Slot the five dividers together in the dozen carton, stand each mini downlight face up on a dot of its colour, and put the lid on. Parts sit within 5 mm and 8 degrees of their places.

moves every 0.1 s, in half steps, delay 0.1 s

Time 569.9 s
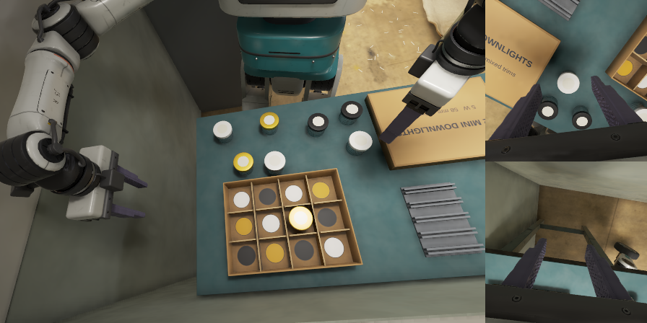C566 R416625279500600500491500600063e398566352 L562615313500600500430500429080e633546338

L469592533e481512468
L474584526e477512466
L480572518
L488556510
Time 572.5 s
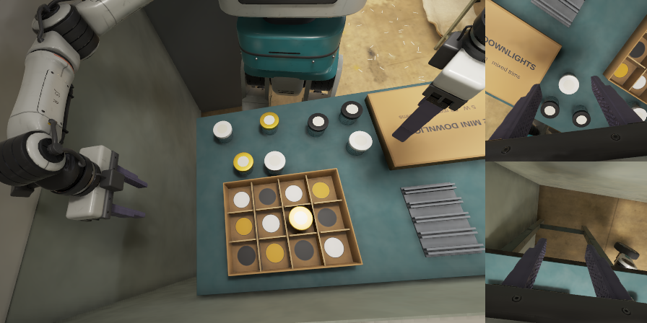C566 R416625279500600500491500600063e398566352 L566606309500600500430500429080e634545340

L488532512
L480552520
L472570526e490504482
L469586531e484504474
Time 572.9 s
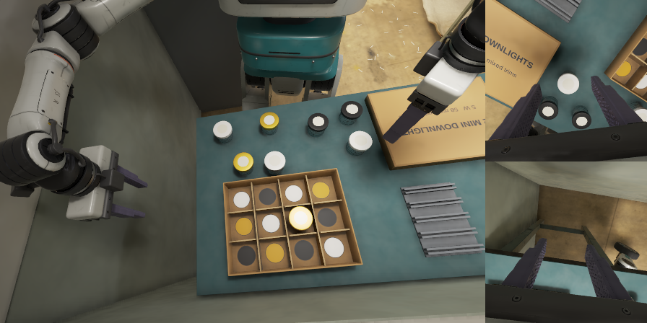C566 R416625279500600500491500600063e398566351 L563613312500600500430500429080e633546338

L469592533e475508466
L474586528
L480574520500502502500
L488556510
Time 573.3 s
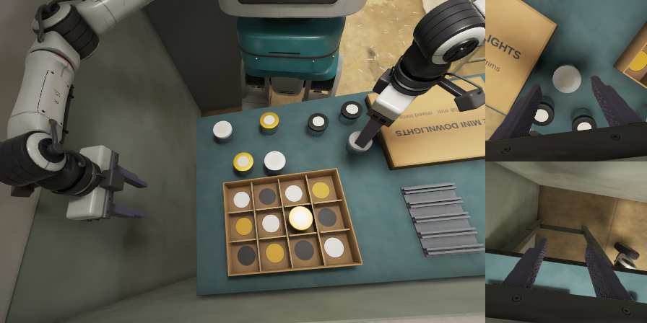C566 R416625279500600500491500600063e398566351 L557632318501600500430501429080e628548331

L494538504
L498520502
hold
hold
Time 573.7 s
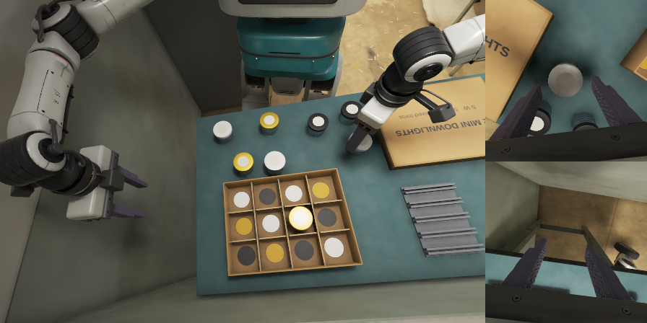C566 R416625279500600500491500600063e398566351 L555641320500600500429500429080e626551327

hold
hold
L506484494
L510466490
L516446484
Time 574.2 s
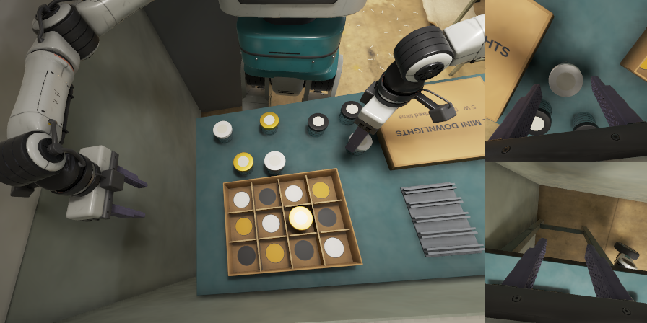C566 R416625279500600500491500600063e398566352 L555640320500600500429500429080e627551328

L522430478e521482532
L528414474e521480536
L530406471e519484534
L528412474
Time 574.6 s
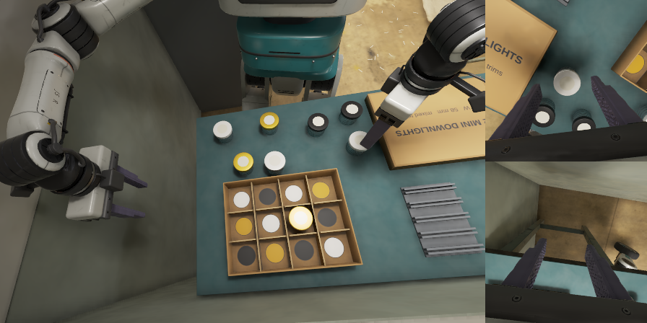C566 R416625279500600500491500600063e398566352 L560625315499600500429500429080e632548335

L524426478
L516446482
L512464488
L506482494
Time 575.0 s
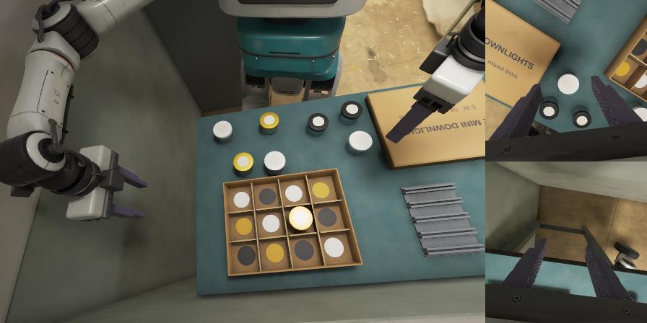C566 R416625279500600500491500600063e398566352 L565608310499600500429499429080e634546339

L502494498
hold
hold
L494516506
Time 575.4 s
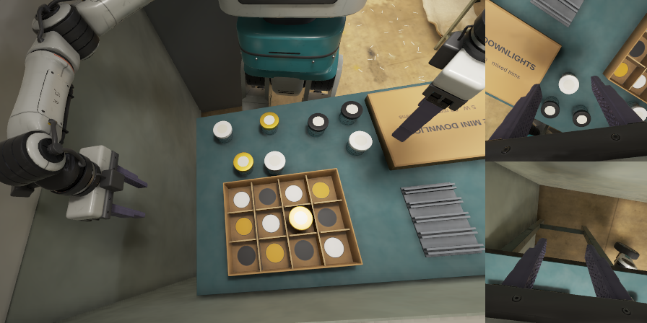C566 R416625279500600500491500600063e398566352 L566606309500600500429500429080e634545340

L488534512
L480554520
L472570526e488500482
L469584531
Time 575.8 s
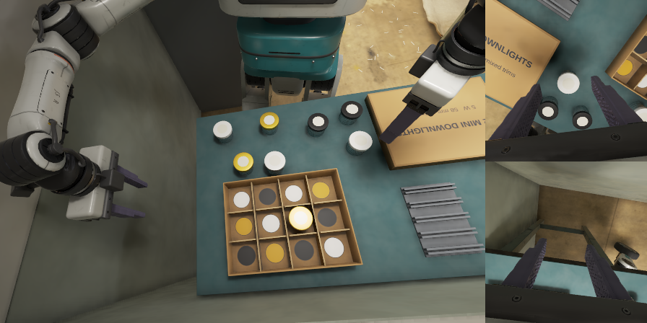C566 R416625279500600500491500600063e398566352 L562615313500600500429500429080e634547338

L469592533500498500500
L472586526
L480574518
L488556512
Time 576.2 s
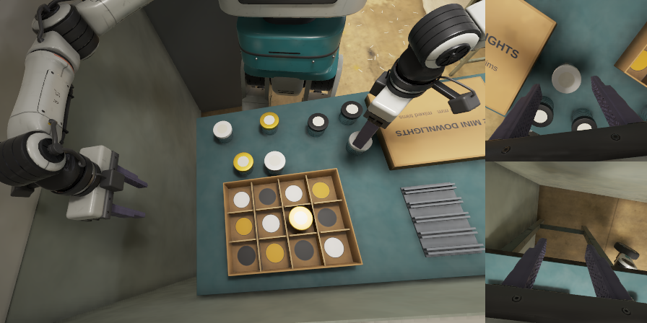C566 R416625279500600500491500600063e398566352 L556634319501600500430501429080e628548331

L496538506
L498520502
hold
hold
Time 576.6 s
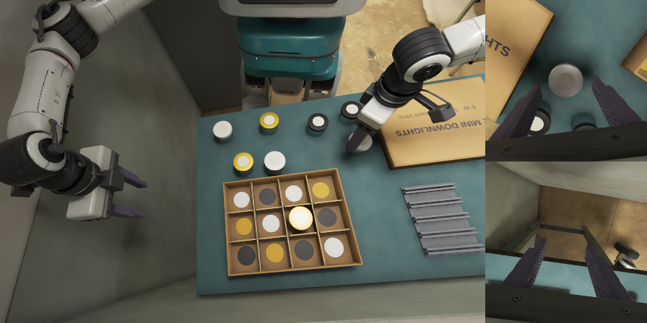C566 R416625279500600500491500600063e398566351 L555641320500600500430500429080e626551327

hold
L504484494
L510466490
L518446484
L522430478
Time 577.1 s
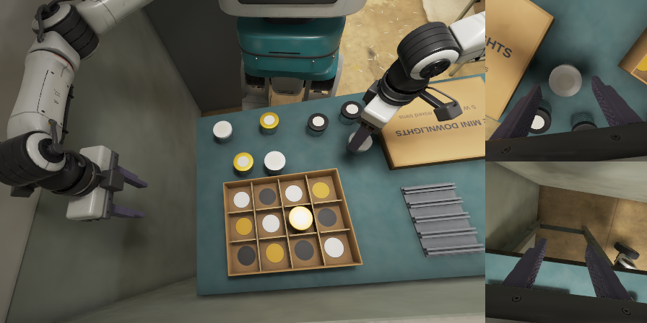C566 R416625279500600500491500600063e398566352 L556637319500600500430500429080e628550329

L526414474
L530406471
L528412474
L524426478e506482518
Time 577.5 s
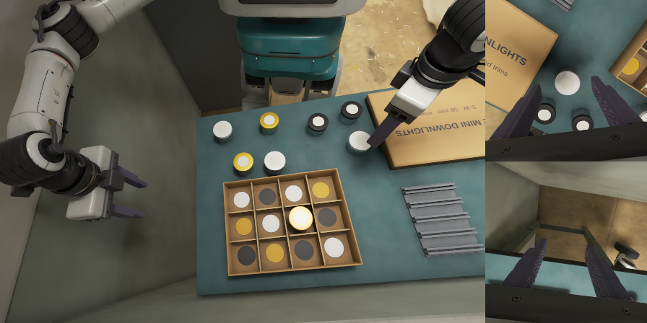C566 R416625279500600500491500600063e398566352 L561619313500600500430500429080e633549336

L518446482
L512464488
L506482494
L502494498
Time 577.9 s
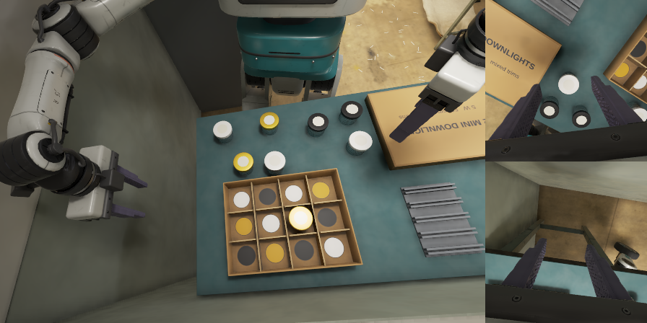C566 R416625279500600500491500600063e398566352 L565606310500600500430500429080e634546339

hold
hold
L494516506
L486534512
